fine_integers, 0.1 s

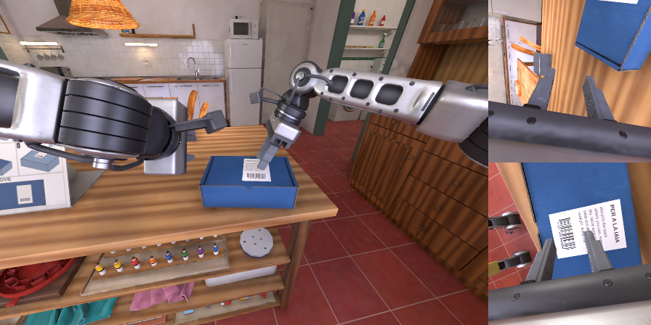R 532 -46 120, 2 41 -91, 100 -3 0, 40. L 468 118 191, 86 -3 -50, -50 2 -86, 40. Base. Head 0 30. Camera 131 0 344, 87 0 -50, 0 -100 0
53155,-4640,11998,-20205,-19654,-4353,4013,46791,11829,19116,-15637,16141,-9282,4003,0,0,0,20,5243

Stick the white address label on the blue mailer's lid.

50663,-7145,15698,-20198,-19640,-4324,4013,46786,11785,19112,-15653,16146,-9271,4004,16,-8,-1,42,5246
